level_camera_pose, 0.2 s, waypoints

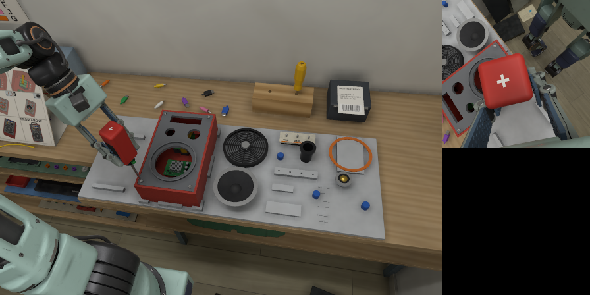R -285 612 429, 37 90 -24, -55 0 -83, 41. Base. Camera 862, -7 82 57, 100 9 0
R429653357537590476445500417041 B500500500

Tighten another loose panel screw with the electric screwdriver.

R429653357537590475444500417031
